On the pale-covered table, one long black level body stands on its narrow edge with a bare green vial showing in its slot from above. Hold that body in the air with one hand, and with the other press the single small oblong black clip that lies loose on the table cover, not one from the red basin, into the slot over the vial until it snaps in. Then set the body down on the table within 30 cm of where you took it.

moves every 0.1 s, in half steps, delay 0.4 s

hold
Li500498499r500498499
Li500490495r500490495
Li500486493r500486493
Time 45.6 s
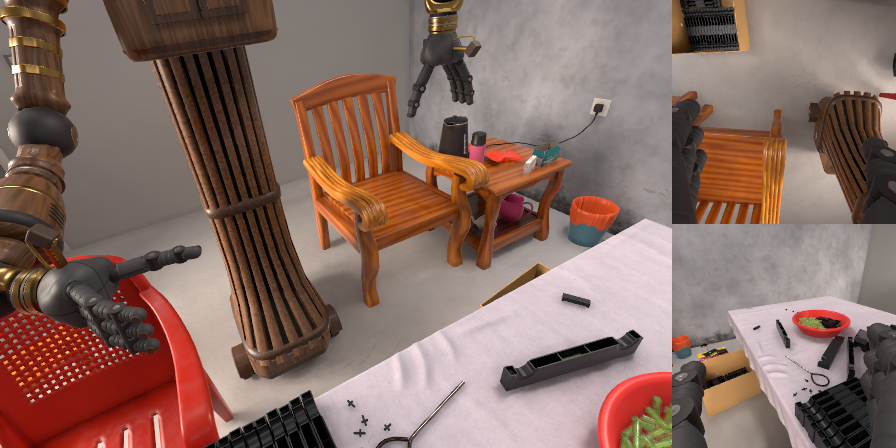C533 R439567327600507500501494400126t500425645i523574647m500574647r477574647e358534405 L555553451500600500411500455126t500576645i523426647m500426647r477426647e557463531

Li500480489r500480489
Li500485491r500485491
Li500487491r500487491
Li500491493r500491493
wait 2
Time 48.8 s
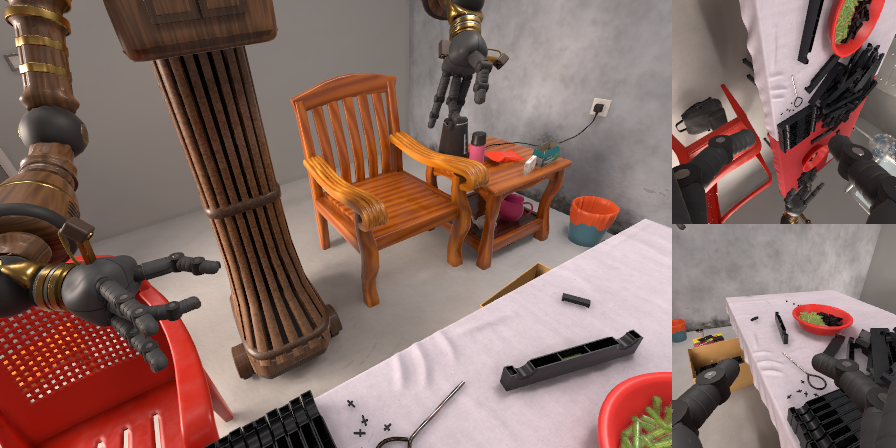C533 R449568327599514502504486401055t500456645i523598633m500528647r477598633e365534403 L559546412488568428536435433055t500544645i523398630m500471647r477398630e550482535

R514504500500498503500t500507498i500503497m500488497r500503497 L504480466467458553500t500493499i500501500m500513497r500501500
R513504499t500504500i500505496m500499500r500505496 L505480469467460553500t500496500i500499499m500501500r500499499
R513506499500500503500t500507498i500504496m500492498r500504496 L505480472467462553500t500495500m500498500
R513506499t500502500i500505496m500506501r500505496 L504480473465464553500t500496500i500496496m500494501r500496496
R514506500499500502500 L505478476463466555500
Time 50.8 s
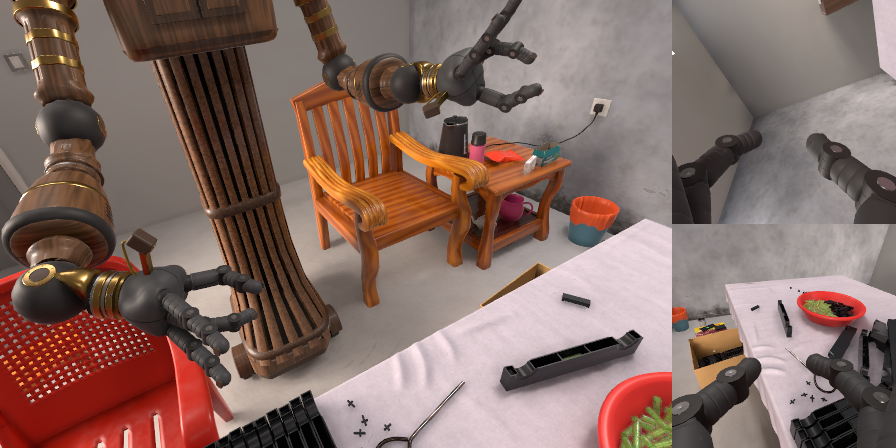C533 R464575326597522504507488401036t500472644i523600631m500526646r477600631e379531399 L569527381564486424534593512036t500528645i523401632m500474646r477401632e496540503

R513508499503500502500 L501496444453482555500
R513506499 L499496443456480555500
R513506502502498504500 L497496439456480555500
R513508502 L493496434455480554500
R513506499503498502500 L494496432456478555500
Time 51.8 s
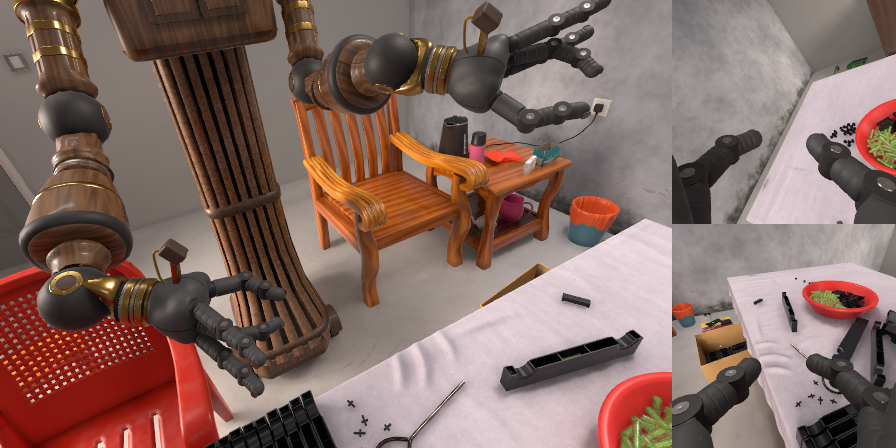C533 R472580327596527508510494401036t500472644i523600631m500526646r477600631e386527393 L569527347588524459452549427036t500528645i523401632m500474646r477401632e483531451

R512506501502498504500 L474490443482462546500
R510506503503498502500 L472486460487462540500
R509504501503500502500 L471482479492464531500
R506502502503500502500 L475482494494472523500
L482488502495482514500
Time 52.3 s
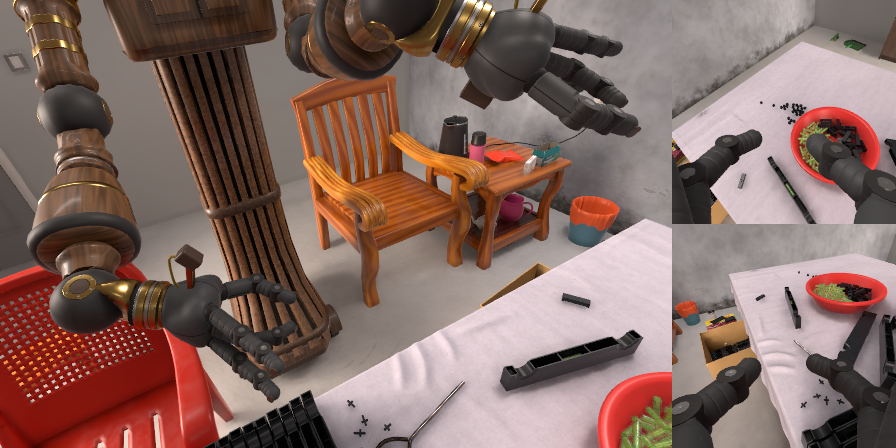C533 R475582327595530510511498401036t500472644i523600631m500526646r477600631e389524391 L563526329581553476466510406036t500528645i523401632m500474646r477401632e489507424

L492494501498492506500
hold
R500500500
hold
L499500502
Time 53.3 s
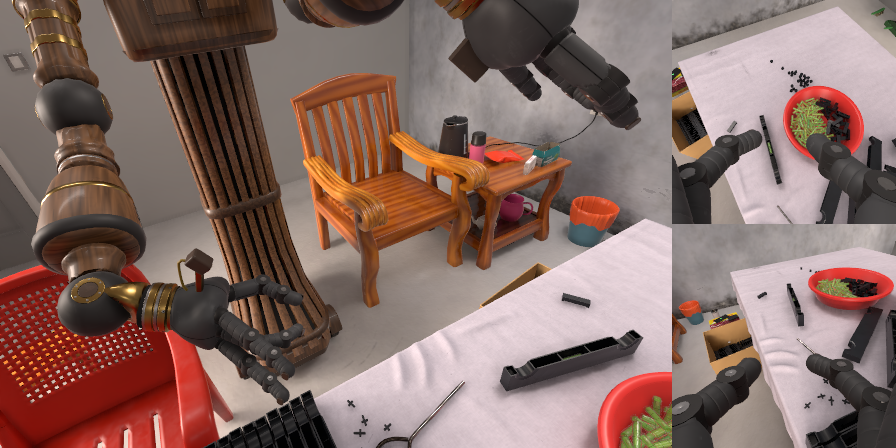C533 R476583327595531511511500401036t500472644i523600631m500526646r477600631e391523389 L557523327574567490487500401036t500528645i523401632m500474646r477401632e492492415

Re492530514 L499514502e500518500
R500496500e494528513 L499516502e500518500
Re494530513 L499520502e500520500
Re494534513 L500522500e501522498
Re492536511 L500524500e501524498
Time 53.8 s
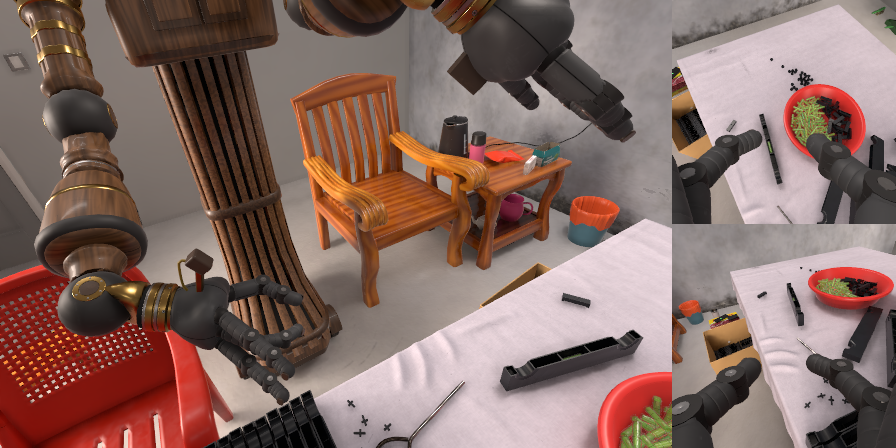C533 R476583327595531511511500401036t500472644i523600631m500526646r477600631e390529392 L557527326574567490487500401036t500528645i523401632m500474646r477401632e492495415

Re492538511 L502526501e500528500
Re492538511 L502528501e500530500
Re493540510 L499532502e500532500
Re493542510 L499534502e500534500
Re494544508 L499534502e500536500
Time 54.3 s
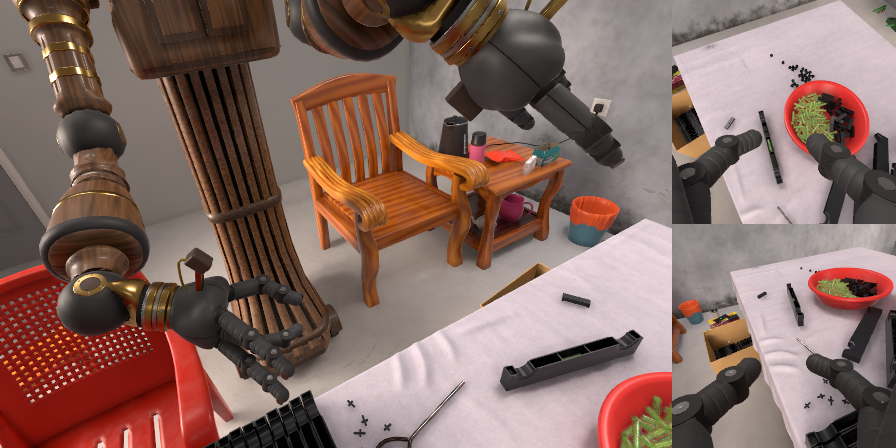C533 R476583327595531511511500401036t500472644i523600631m500526646r477600631e388538395 L558534327574567490487500401036t500528645i523401632m500474646r477401632e492502415

Re494544508 L500536500e500536500
Re495544507 L500538500e500538500
Re497544505 L500538500e500540500
Re495544504 L500540500e500540500
Re496542502 L499542502e500540500
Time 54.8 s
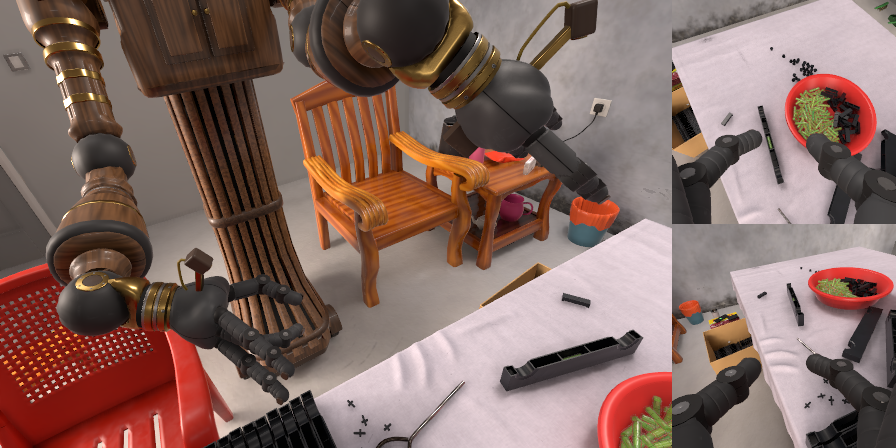C533 R476583327595531511511500401036t500472644i523600631m500526646r477600631e386550397 L557544327574567490487500401036t500528645i523401632m500474646r477401632e492512415

Re497540500 L499542502e500540500
Re498540499 L500544500e500540500
Re498540499 L500544500e500540500
Re498538499 L500542500e500540500
Re500538497 L499540502e500540500
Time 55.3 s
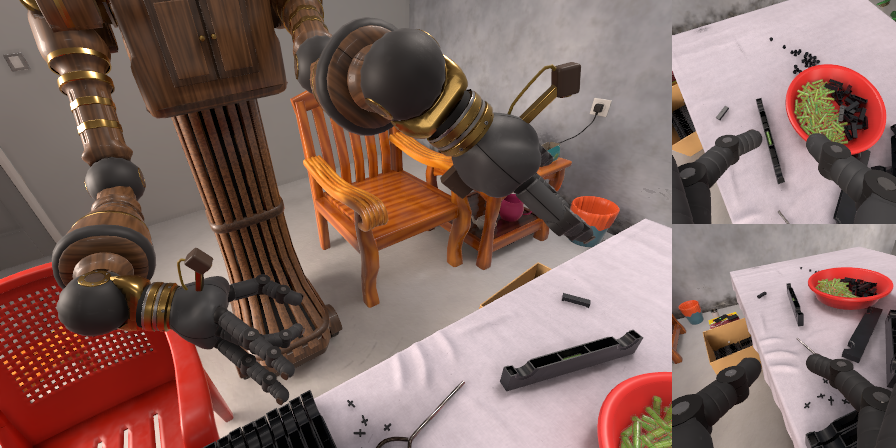C533 R476583327595531511511500401036t500472644i523600631m500526646r477600631e385561398 L557555327574567490487500401036t500528645i523401632m500474646r477401632e492523415

Re500538497 L499538502e500540500
Re501538496 L500538500e500538500
Re501536496 L500536500e501538498
Re502536494 L500538500e500538500
Re502536494 L500538500e500540500
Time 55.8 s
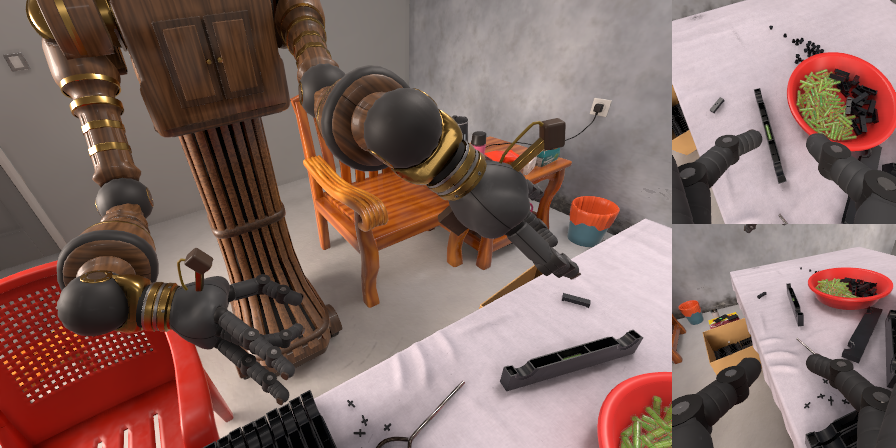C533 R476583327595531511511500401036t500472644i523600631m500526646r477600631e385572398 L557568327574567490487500401036t500528645i523401632m500474646r477401632e492534415

Re501536491 L499538502e500540500
Re501534491 L500538503e500540500
Re501534491 L500538500e500538500
Re503534490 L500538500e501538498
Re503534490 L500538500e500540500
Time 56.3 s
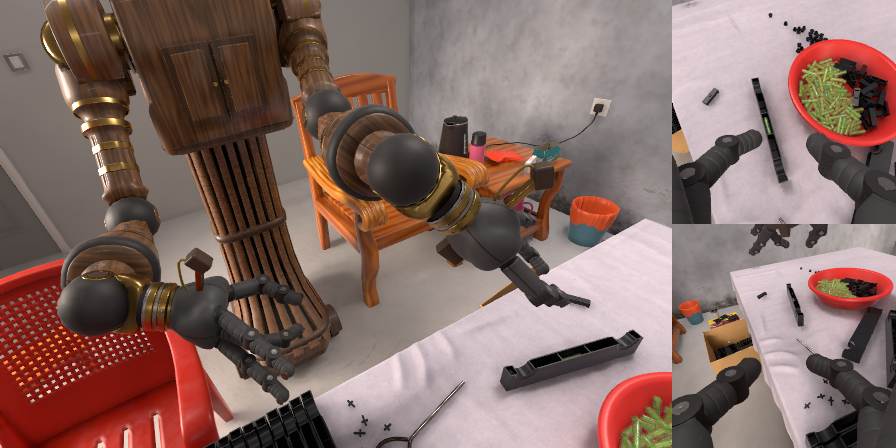C533 R476583327595531511511500401036t500472644i523600631m500526646r477600631e385583397 L557578326574567490487500401036t500528645i523401632m500474646r477401632e492545415

Re503534490 L499538502e500540500
Re503532490 L499536502e500540500
Re504530488 L500534500e500538500
Re504530488 L500534500e501538498
Re504530488 L500532500e501538498
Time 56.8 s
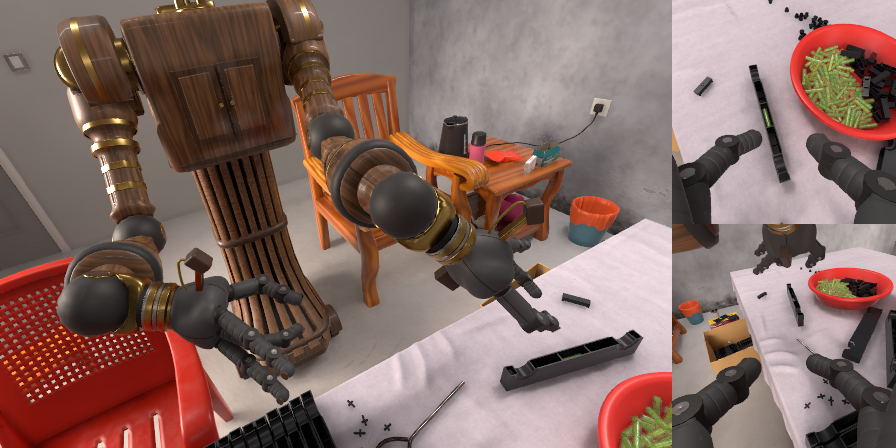C533 R476583327595531511511500401036t500472644i523600631m500526646r477600631e386592394 L557589327574567490487500401036t500528645i523401632m500474646r477401632e492556415

Re504528488 L499528502e500536500
Re505524489 L499526502e500530500
R499500502e504520491 L499524502e500526500
Re503518492 L502522501e501522498
Re503514492 L500520500e501520498
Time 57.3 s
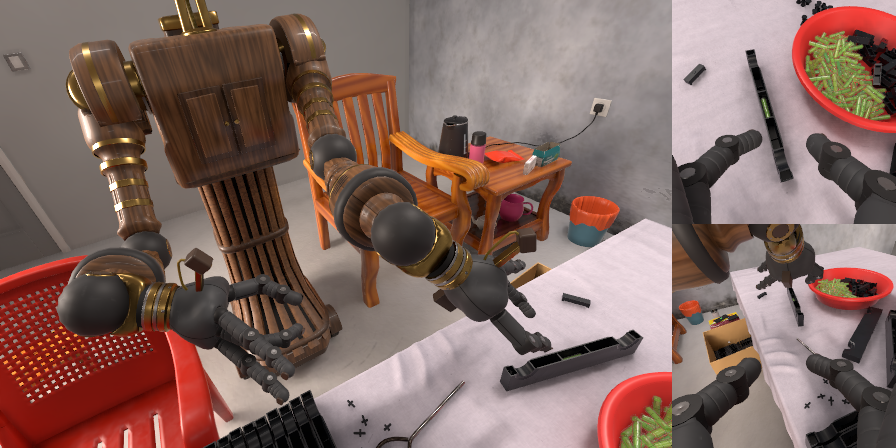C533 R476583327595531511511500401036t500472644i523600631m500526646r477600631e387600391 L557598326574567490487500401036t500528645i523401632m500474646r477401632e492567415

Re503512492 L500518500e500518500
L499514502e501516498
L499512502e500512500
L500508500e500508500
L500506500e500506500
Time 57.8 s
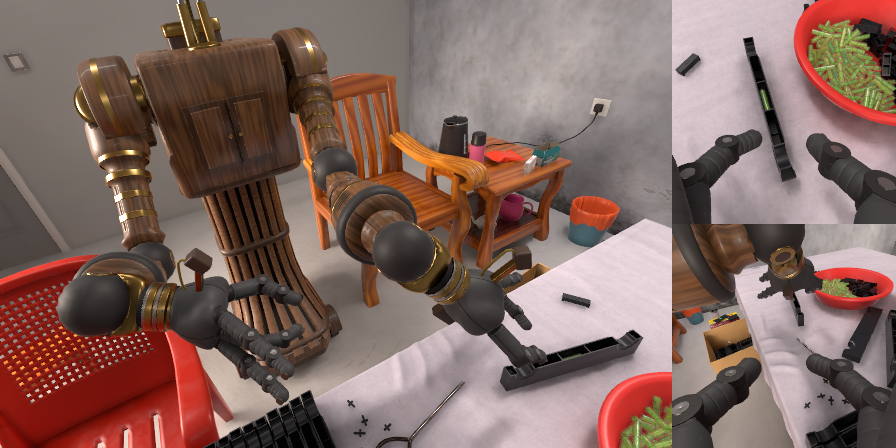C533 R476583327595531511511500401036t500472644i523600631m500526646r477600631e388605389 L557605326574567490487500401036t500528645i523401632m500474646r477401632e492573415

Le500504500
L499502502
hold
hold
L509512501
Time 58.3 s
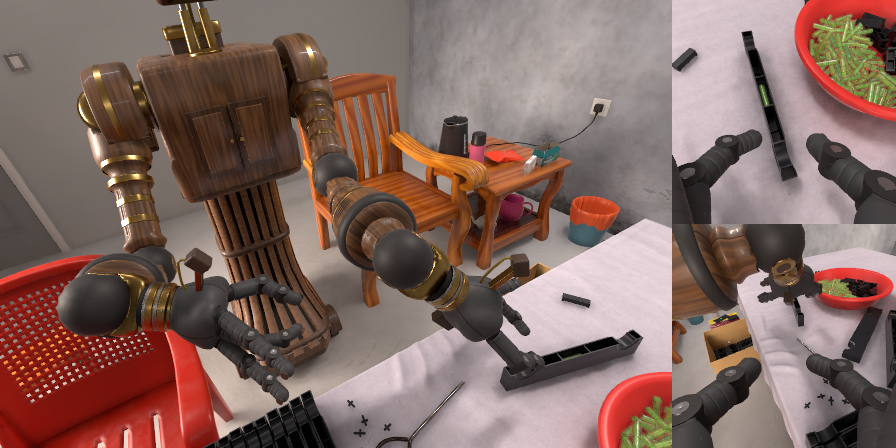C533 R476583327595531511511500401036t500472644i523600631m500526646r477600631e388607388 L557607326574567490487500401036t500528645i523401632m500474646r477401632e492575415

L518526503
L525540503
L529550504
L527550504
L519540504
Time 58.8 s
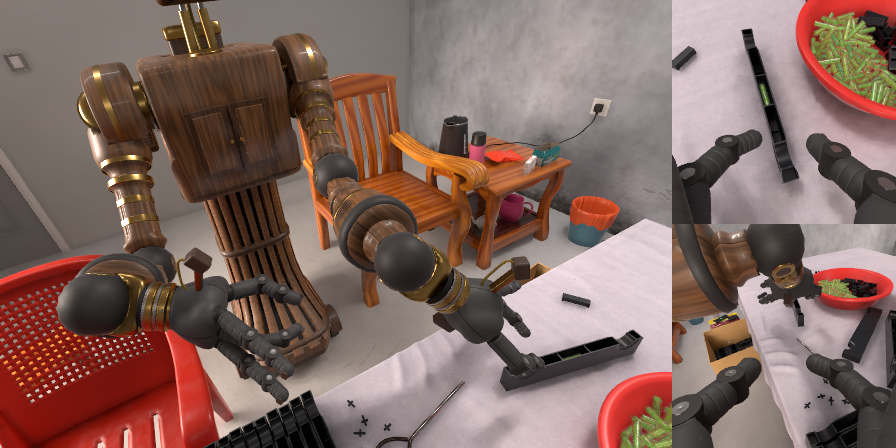C533 R476583327595531511511500401036t500472644i523600631m500526646r477600631e388607388 L559610327574567490487500401036t500528645i523401632m500474646r477401632e493575415

L512530504
L508522503
L504512501
hold
hold
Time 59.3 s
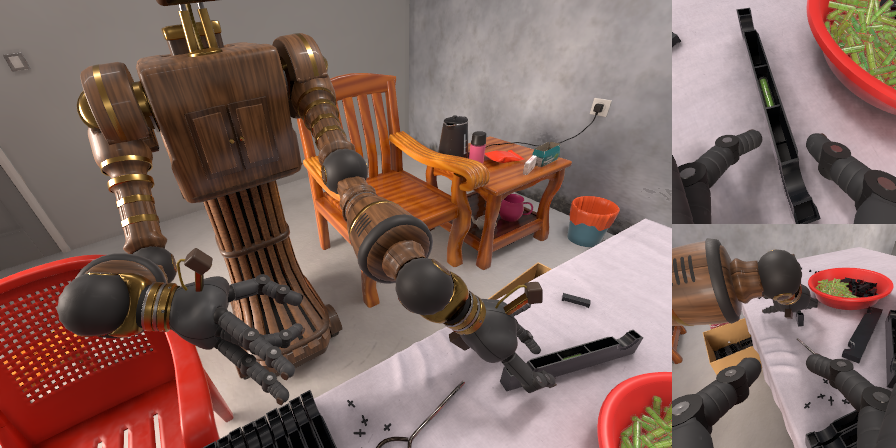C533 R476583327595531511511500401036t500472644i523600631m500526646r477600631e388607388 L565622328574567490487500401036t500528645i523401632m500474646r477401632e497573415

L499498502500500503500
hold
L500498500500500500500
hold
hold
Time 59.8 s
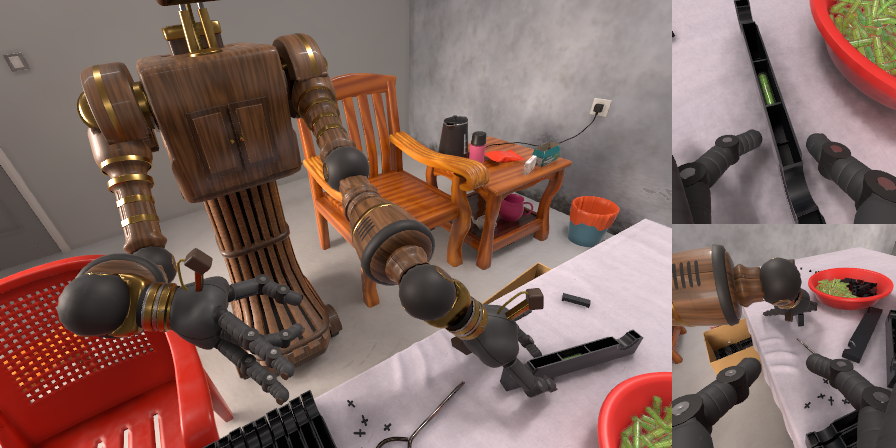C533 R476583327595531511511500401036t500472644i523600631m500526646r477600631e388607388 L566623328573567490487500401036t500528645i523401632m500474646r477401632e498572415

Lt500496500m500504500
Lt500495500
Lm500505500
Lt500495500m500505500
Lt500495500m500504500
Lt500495500m500505500
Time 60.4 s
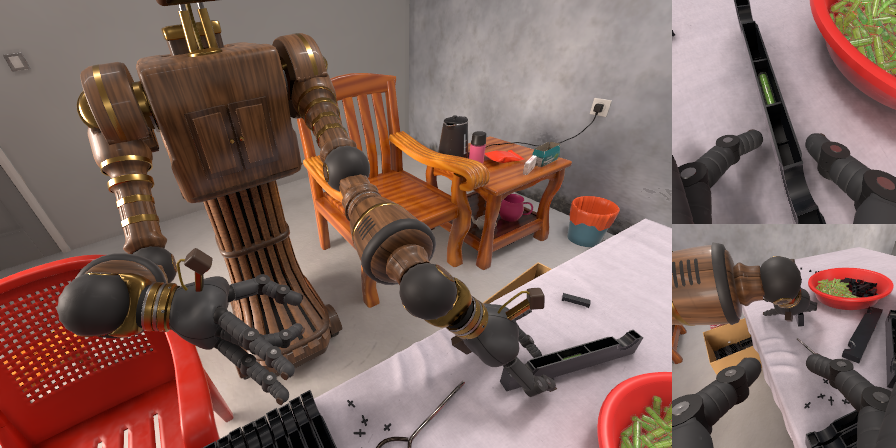C533 R476583327595531511511500401036t500472644i523600631m500526646r477600631e388607388 L566623328573567491487500401031t500525645i523401632m500477646r477401632e498572414

Lt500495500m500504500
Lt500495500m500505500
Lt500498500m500500501
Lt500491496i500498498m500514494r500498498
Lt500482492i500501501m500529485r500501501
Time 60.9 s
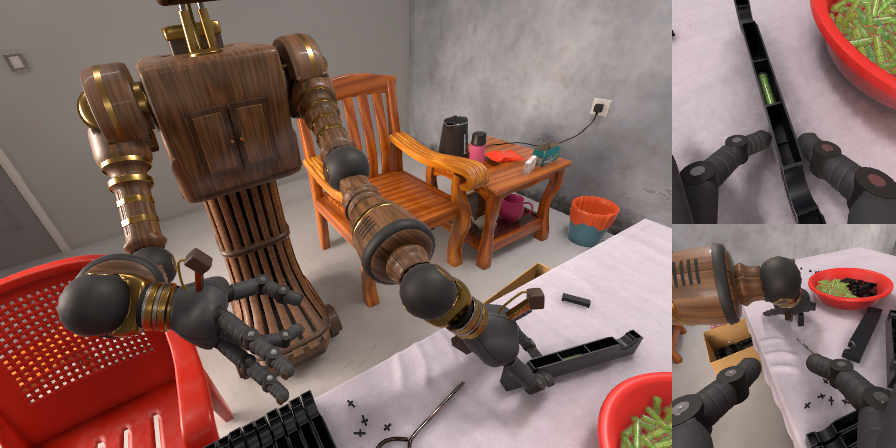C533 R476583327595531511511500401036t500472644i523600631m500526646r477600631e388607388 L566623328573567491487500401018t500519645i523401632m500483647r477401632e498572415

Lt500475487i500504503m500538476r500504503
Li500506504m500536478r500506504
Li500506504m500537477r500506504
L500496500i500507504r500507504
L500478500i500507504r500507504
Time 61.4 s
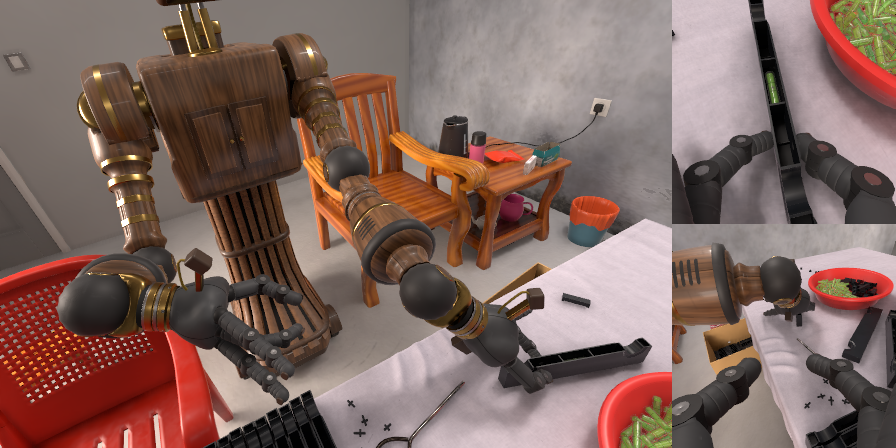C533 R476583327595531511511500401036t500472644i523600631m500526646r477600631e388607388 L566623328573567491487500401011t500515643i523404635m500486646r477404635e498572415

L500454500i500507504r500507504
L496426502500504500500i500507504r500507504
L493410503500510500500i500507504r500507504
L485420504500520500500t500478489i500507503r500507503
L477438505500528500500
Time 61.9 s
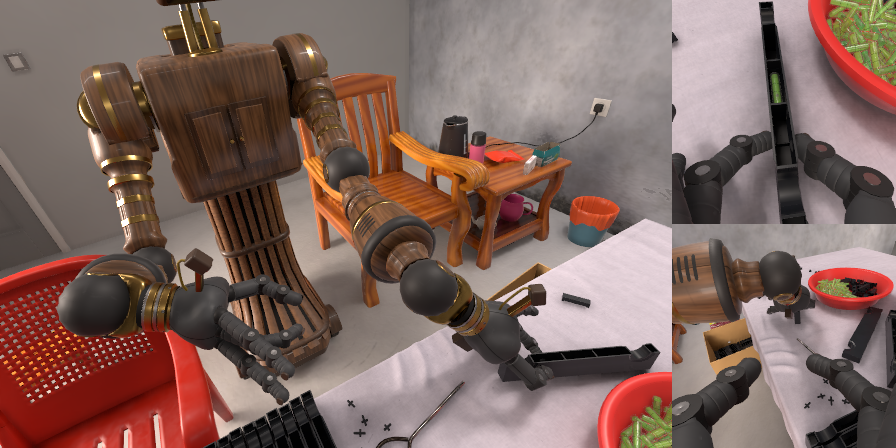C533 R476583327595531511511500401036t500472644i523600631m500526646r477600631e388607388 L566618328573567490487500401011t500514643i523414641m500486646r477414641e498573415

L471456506500536500500
L467472506500542497500
L464484506500546497500
L465492507500546500500
L465496507500546500500
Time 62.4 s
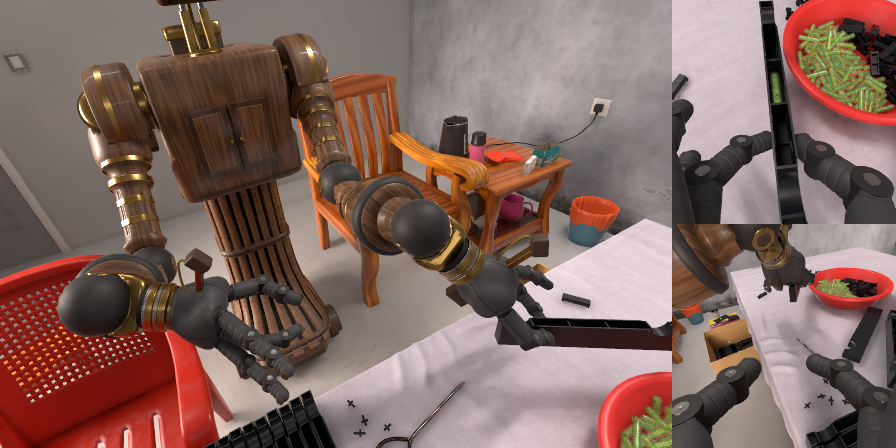C533 R476583327595531511511500401036t500472644i523600631m500526646r477600631e388607388 L561599328569568474465500406011t500514643i523422645m500486646r477422645e493585420

L465500507500546500500
L464502506500548500500
L465504505500548500500
L467506506500546500500
L467506506500546500500
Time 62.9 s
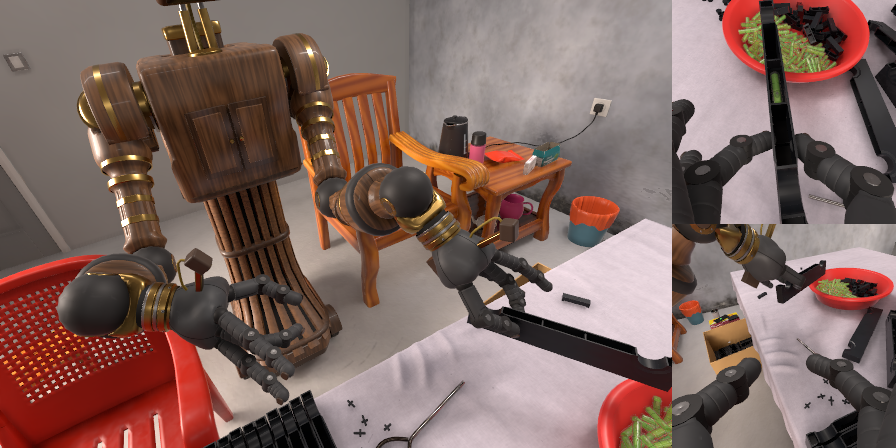C533 R476583327595531511511500401036t500472644i523600631m500526646r477600631e388607388 L550597330552567447428500430011t500514643i523422645m500486646r477422645e489598430

L465506505500548500500
L465506505499548502500
L467508506499548502500
L467506506500548500500
L466508503500546500500
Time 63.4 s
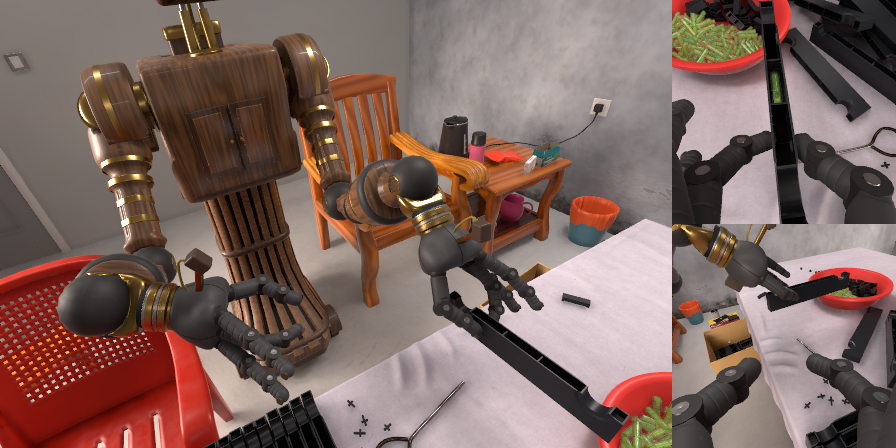C533 R476583327595531511511500401036t500472644i523600631m500526646r477600631e388607388 L540599330523567430405501469011t500514643i523422645m500486646r477422645e494604438

L466508503499546502500
R502502497499496502500 L466508503499548502500
R507506493498490506500 L466506503500548500500
R513510489496484509500 L464508502502546501500
R516516484495476514500 L466510503502546501500
